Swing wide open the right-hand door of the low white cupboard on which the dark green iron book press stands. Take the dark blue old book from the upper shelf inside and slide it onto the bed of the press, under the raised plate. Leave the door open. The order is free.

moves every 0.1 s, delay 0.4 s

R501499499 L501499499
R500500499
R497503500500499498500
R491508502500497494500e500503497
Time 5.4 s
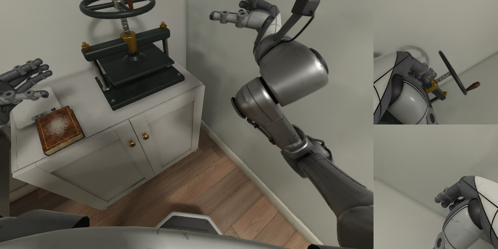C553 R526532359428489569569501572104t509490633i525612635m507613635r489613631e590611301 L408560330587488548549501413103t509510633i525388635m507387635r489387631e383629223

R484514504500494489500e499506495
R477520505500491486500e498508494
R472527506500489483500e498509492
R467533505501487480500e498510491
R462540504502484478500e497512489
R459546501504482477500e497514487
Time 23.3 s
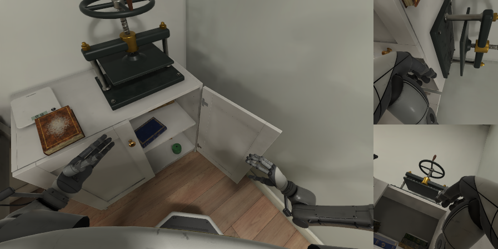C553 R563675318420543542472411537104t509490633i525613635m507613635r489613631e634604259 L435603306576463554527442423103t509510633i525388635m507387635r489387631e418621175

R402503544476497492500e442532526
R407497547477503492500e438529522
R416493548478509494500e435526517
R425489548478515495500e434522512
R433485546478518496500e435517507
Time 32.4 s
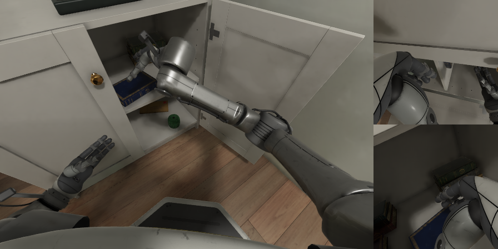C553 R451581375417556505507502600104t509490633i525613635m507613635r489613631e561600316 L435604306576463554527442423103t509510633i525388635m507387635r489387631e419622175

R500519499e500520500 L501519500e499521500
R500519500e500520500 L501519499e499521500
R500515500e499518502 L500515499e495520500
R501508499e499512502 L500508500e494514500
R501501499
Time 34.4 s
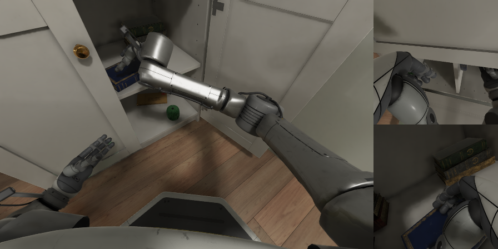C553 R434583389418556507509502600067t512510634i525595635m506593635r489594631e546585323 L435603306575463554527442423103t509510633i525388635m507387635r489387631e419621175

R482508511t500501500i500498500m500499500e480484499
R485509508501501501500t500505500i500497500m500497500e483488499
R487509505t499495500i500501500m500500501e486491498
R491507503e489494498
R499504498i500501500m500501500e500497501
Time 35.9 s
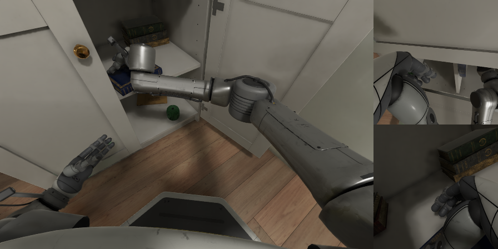C553 R426591392418556510512500599059t512513634i525589635m506589635r490591631e546576326 L435603306576463554527442423103t509510633i525388635m507387635r489387631e419621175

hold
hold
hold
R502495499506500498500t499497500i500504500m500504500r498501500e501498501
R504490497514500497500t500499500i500502500m500502500r498500500e504502500
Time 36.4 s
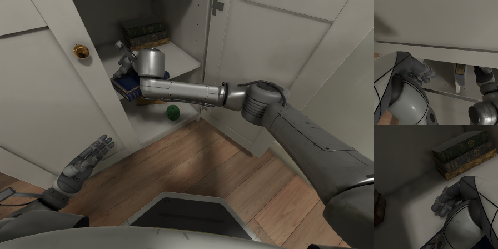C553 R432591386418556509512500599059t512513634i525589635m506589635r489589631e553578326 L435603306576463554527442423103t509510633i525388635m507387635r489387631e419621175

R509488493518500497500t499496500i500505500m500505500r499504500e510507498
R516490487518500497500t499496500m500504500r501506500
R524492479518499497500i500503500r502505500
R531494473518499496500e533516493
R535497470518499496500e537515492
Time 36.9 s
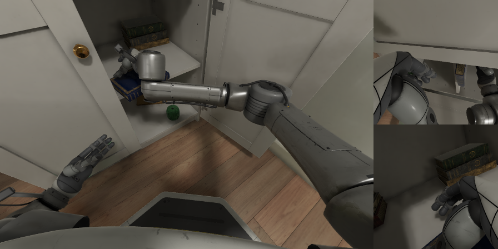C553 R434588385420557519511483598064t512511634i525591635m506591635r487590631e555579326 L435603306576463554527442423103t509510633i525388635m507387635r489387631e418621175

R536499471518499497500e538516489
R534501475518499497500e535516487
R529503479518499497500e530515487
R521507488518499496500
R514511496518499496500
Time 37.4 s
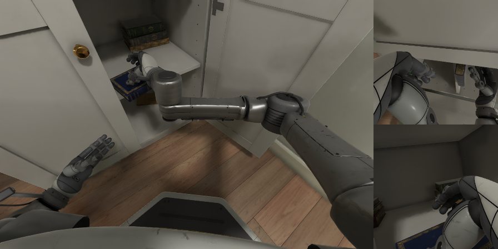C553 R450585372424553537508451587071t512507634i525594635m506595635r489595631e573587322 L435603306576463554527442423103t509510633i525388635m507387635r489387631e418621175

R510514501518499497500
R508516502518499497500m500499500e507516488
R506516502518499496500e506512491
R505516502518499496500t500502500i500498500m500498500r500498500e504509493
R505515502517499497500t500501500i500499500m500499500r500496500e503507495
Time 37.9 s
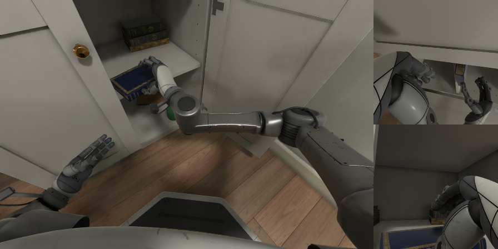C553 R461589368427543552503425566071t512507634i525594635m506595635r489595631e583596315 L435603306576463554527442423103t509510633i525388635m507387635r489387631e418621175

R505511502517499497500t500508500i500496500m500498500r500494500e502501499
R502509502518499496500t500501500i500498500r500499500
R499507504518499496500t501503500i500496500m500495500r500498500
R496507506518499496500t501504500i500495500m500495500r500495500
R493506508517499496500t501506500i500494500m500494500r500495500
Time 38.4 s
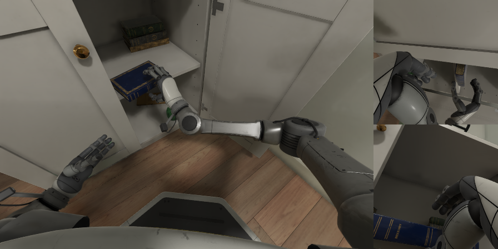C553 R464597369429529564497408538067t512509634i525593635m506593635r489591631e585600312 L435603306576463554527442423103t509510633i525388635m507387635r489387631e418621175

R492503510510499498500t501504500i500495500m500495500r500495500
R491501510t501504500i500495500m500495500r500495500
R493500508t501504500i500495500m500495500r500495500
R495500505i500495500m500495500r500495500
R498498502t501504500i500495500m500495500r500495500
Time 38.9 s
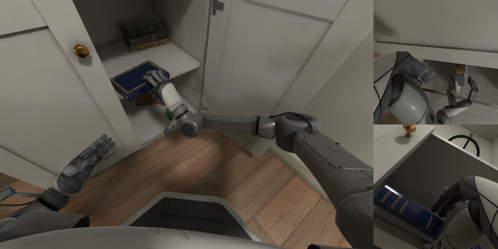C553 R461600373429514569490401510053t513516634i525585635m506586635r489586631e579597315 L435603306576463554527442423103t509510633i525388635m507387635r489387631e418621175

R500496500t501504500i500495500m500495500r500495500
Ri500495500m500495500r500495500
Rt501504500i500495500m500495500r500495500
Rt501504500i500495500m500495500r500495500
Rt501504500i500495500m500495500r500495500
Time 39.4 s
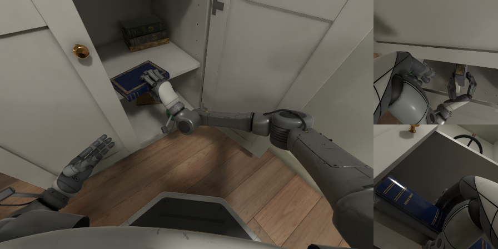C553 R459600376429514569490401510040t514522634i525577635m506578635r489577631e577596316 L435603306576463554527442423103t509510633i525388635m507387635r489387631e418621175

Rt501504500i500500499m500499500r500498500
Rt500502500i500498500m500499500
Rt501514497i499491498m500495498r500497499
Rt502525492i498484495m500491496r500495499
Rt503531489i498481494m500489496r500494498
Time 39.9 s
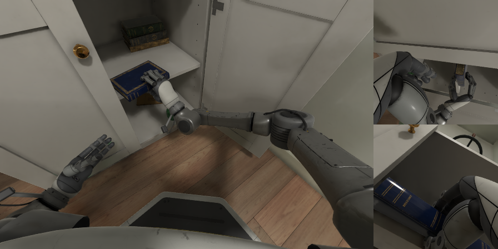C553 R459600376429514569490401510030t515526634i525573635m506573636r489572632e577596316 L435603306576463554527442423103t509510633i525388635m507387635r489387631e418621175

Rt503530489
R503494499t503530489i498481494m499489496r500494498
R506488498t503530489
R513481494501501500500t503531489r500495499
R519477486501502500500t503532489m500491497r500496499
R526476479500502501500t503532489e531497492
R530476474500503501500t503532489e534498488
